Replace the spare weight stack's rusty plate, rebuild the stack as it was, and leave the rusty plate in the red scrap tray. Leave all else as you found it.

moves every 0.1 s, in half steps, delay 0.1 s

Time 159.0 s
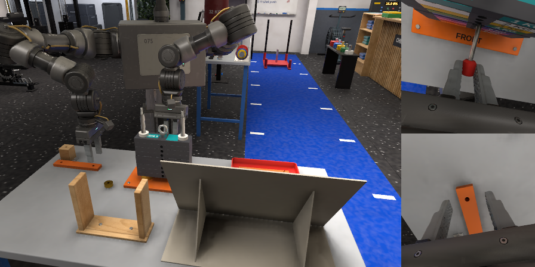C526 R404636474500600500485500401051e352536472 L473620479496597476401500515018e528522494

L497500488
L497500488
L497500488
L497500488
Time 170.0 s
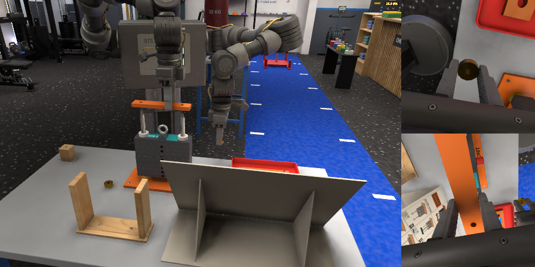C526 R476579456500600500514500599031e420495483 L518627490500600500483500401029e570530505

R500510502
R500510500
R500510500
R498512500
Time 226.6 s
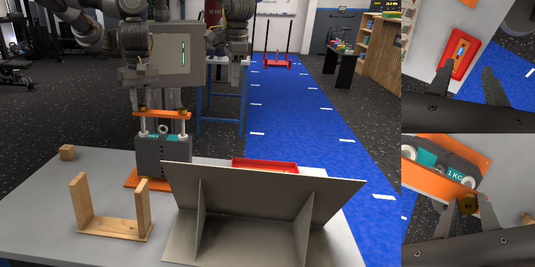C526 R453583460500600500421500439029e395498476 L524564469500600500489500599043e553481526

R496500502500372500500e504478515
R500498500500370500500
R502498500500372500500
R502500500500372500500
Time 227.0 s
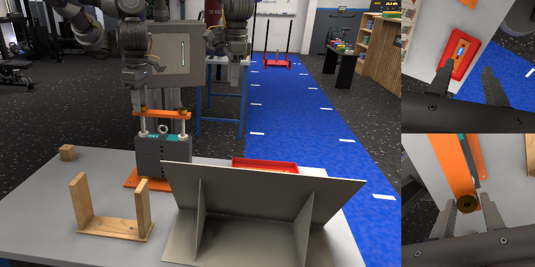C526 R453583460500600500497500400037e396495479 L524564469500600500489500599043e553481526

R500500500500372500500e508478515
R500500500500372500500
R500498500498370500500
R500500502498372500500e508480517
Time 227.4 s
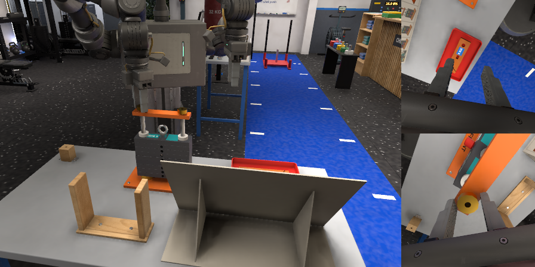C526 R453583459500600501568500426037e397491481 L524564469500600500489500599043e553481526

R500500502500372500500
R500500500500374500500
R500498500500370500500
R500498500500370500500e505492509
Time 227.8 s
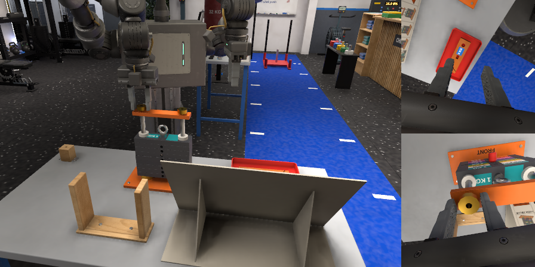C526 R453583460500600500599500517037e399487484 L524564469500600500489500599043e553481526

R498500500500372500500
R500500500500374500500e498502498
R500500500500372500500
R500500500500372500500e498502498 L500500500
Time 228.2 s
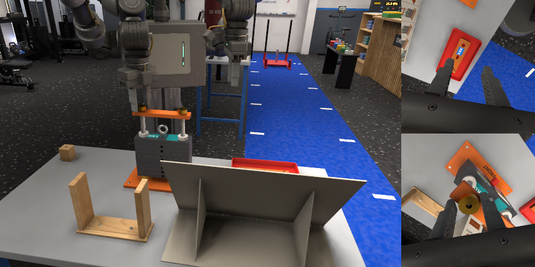C526 R453583460500600500549500587037e399487485 L524564469500600500489500599043e553481526

R500500500500372500500
R500500500500374500500e498500500
R500498500500374500500e500500500
R500500500500372500500
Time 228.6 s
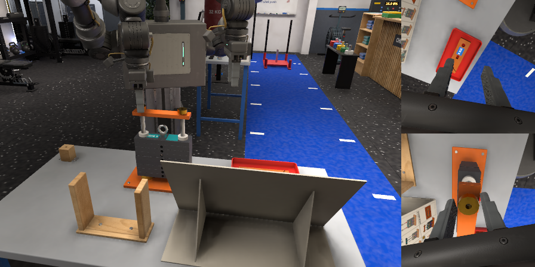C526 R453583460500600500464500593037e399487485 L524564469500600500489500599043e553481526

R500500500500370500500e500500500
R500500502500372500500
R500500502500372500500
R498498500500380500500
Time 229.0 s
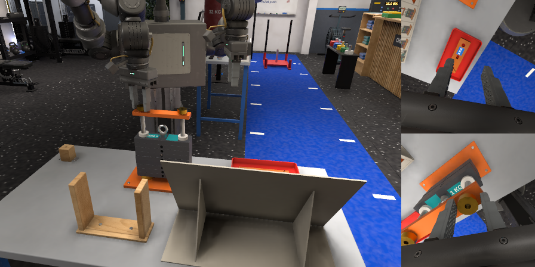C526 R453583460500600500405500530037e400485486 L524564469500600500489500599043e553481526

R500498500500422500500
hold
R500500500500494500500
hold
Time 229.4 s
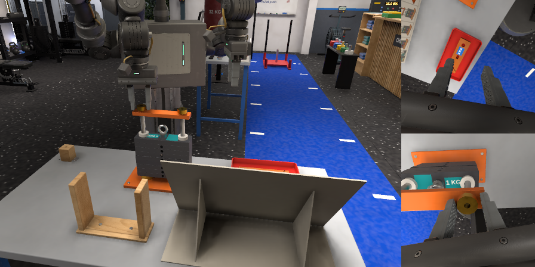C526 R453582460500600500400500496037e401484487 L524564469500600500489500599043e553481526

hold
R500500500500546500463
R500500502500592500500
R500500500500618500500
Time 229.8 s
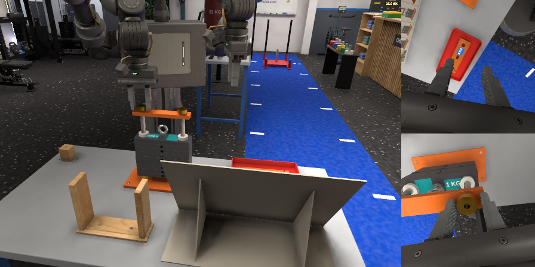C526 R453582460500600500403500525032e400485486 L524564469500600500489500599043e553481526

R500500500500618500500
R498500500500618500500e493514487
R498500500500618500500
R498500500500618500500
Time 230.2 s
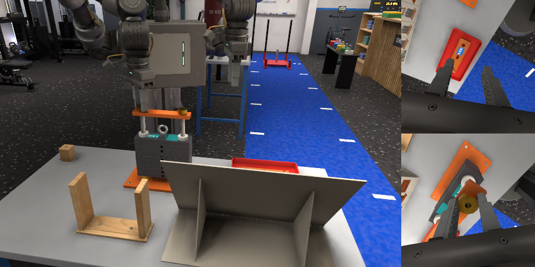C526 R453582460500600500452500588029e398489483 L524564469500600500489500599043e553481526

R498500500500620500500
R498500500500618500500
R498500500500618500500e493516487
R498500500500620500500
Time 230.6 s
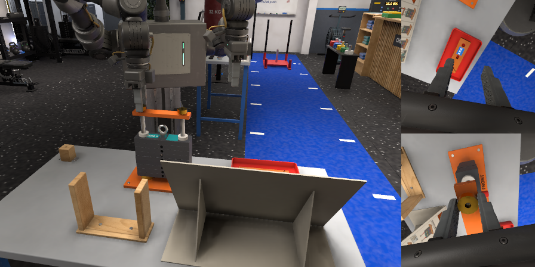C526 R453583460500600500532500595029e397493480 L524564469500600500489500599043e553481526

R498500500500618500500
R498500500500620500500
R498502500500620500500e493516489
R498502500500620500500
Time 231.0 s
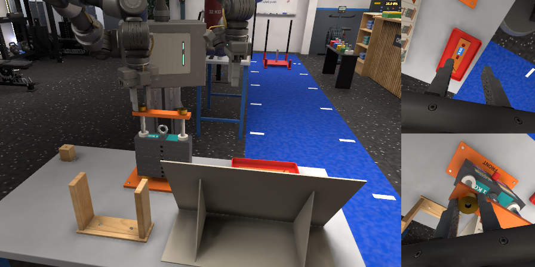C526 R453583460500600500586500550029e396496478 L524564469500600500489500599043e553481526

R498502500500618500500e496504498
R498500500500618500500e496498502
R498500500500618500500
R498500500500618500500e496502500
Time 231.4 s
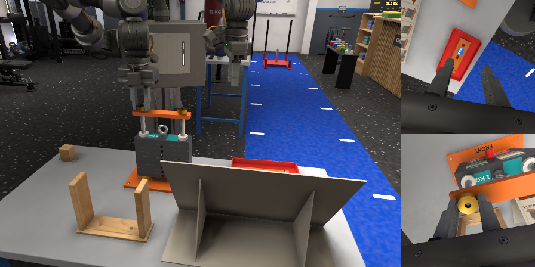C526 R453583460500600500596500471029e395497477 L524564469500600500489500599043e553481526

R498500500500618500500e498496504
R498500500500620500500
R498500500500620500500e498500500
R498500500500618500500e500494502
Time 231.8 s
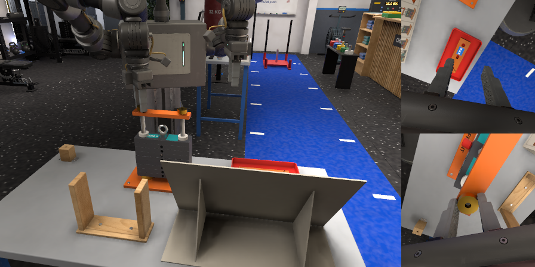C526 R453583460500600500535500406029e395498476 L525564469500600500489500599043e553481526

R498500500500620500500
R498502500500620500500e500496502
R498502500500618500500
R498500500500620500500e500502500
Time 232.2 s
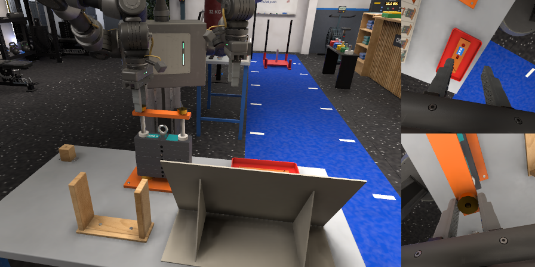C526 R453583460500600500455500411029e395497476 L524564469500600500489500599043e553481526

R498500500500612500500
R500500500500490500500
hold
R500500498500462500500
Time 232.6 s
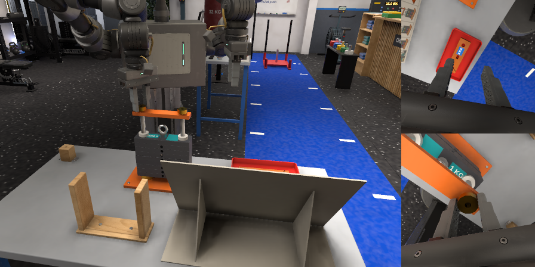C526 R453583460500600500440500420029e395498476 L524564469500600500489500599043e553481526

hold
hold
R500500498500512500500
R500500498500526500500
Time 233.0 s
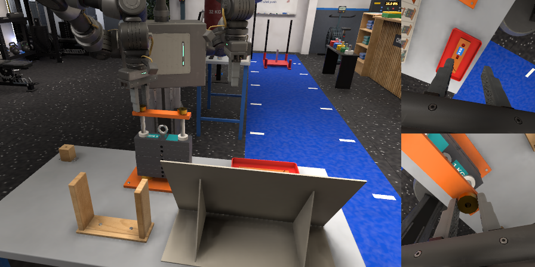C526 R453583460500600500439500421028e395498476 L524564469500600500489500599043e553481526

R500500498500532500500
R500500498500534500500
R500500498500534500500
R500500498500536500500e500494504
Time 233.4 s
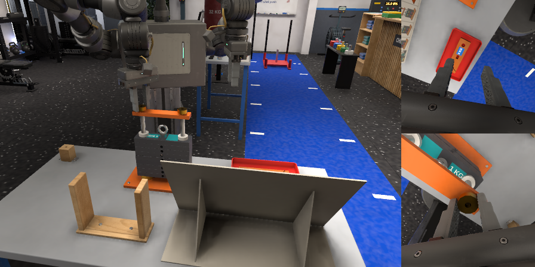C526 R453583460500600500423500436028e395499475 L524564469500600500489500599043e553481526

R500500498500536500500e501484508
R498500500500534500500
R498500500500524500500
hold
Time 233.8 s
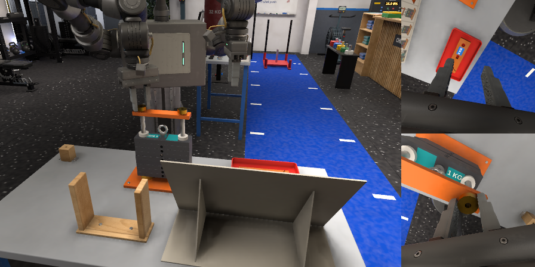C526 R453583460500600500412500452029e395498476 L524564469500600500489500599043e553481526

R500500498500506500500
hold
hold
R498500500500502500514
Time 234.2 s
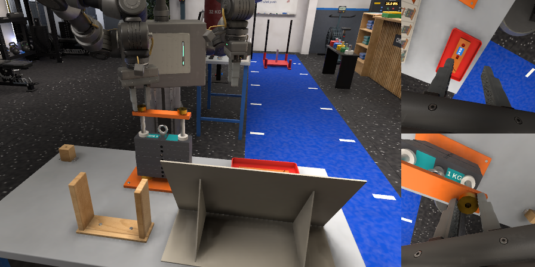C526 R453583460500600500411500454029e395498476 L524564469500600500489500599043e553481526

R498498500
hold
R500490500
R500464502
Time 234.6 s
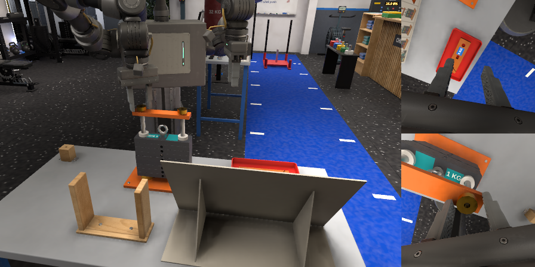C526 R453582459500600500411500454043e395497476 L524564469500600500489500599043e553481526

R498432504500496500500e495458530
R480414518500482500500e477440546
R456412535500466500500e457426564
R429440556500448500500e427440560
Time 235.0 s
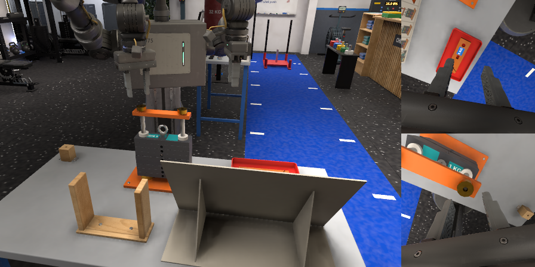C526 R449567463500600500417501445043e390487485 L525564469500600500489500599043e553481526

R412470568500434500500e406462550
R403492572500428500500e397484539
R408500568500428500500e401494537
R421502559500438502500e416498535
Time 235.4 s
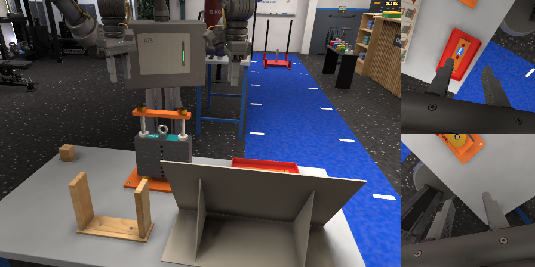C526 R431563476501600500451500413043e370481494 L524564469500600500489500599043e553481526

R436502551500450502500e434502531
R456502537502464502500e451502523
R471502525502476500500
R485502512502488500500
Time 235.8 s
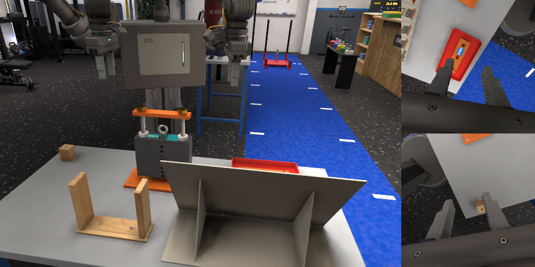C526 R422563484500600500475500403043e361482498 L524564469500600500489500599043e553481526

hold
R500500500
hold
hold
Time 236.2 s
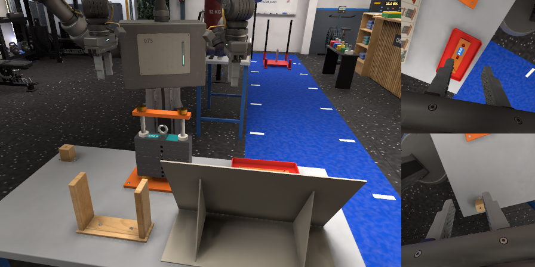C526 R420564485500600500478500402043e359482499 L524564469500600500489500599043e553481526

hold
hold
hold
hold
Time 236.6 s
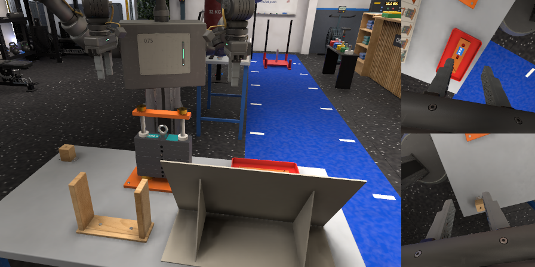C526 R420564485500600500478500402043e359482499 L524564469500600500489500599043e553481526

hold
hold
hold
hold
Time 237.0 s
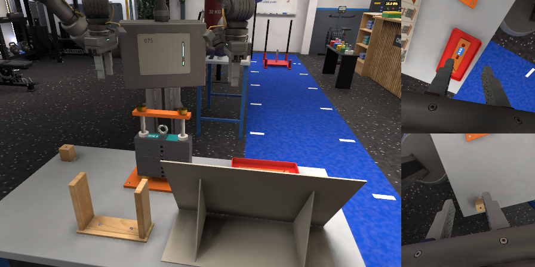C526 R420564485500600500478500402043e359482499 L524564469500600500489500599043e553481526

done
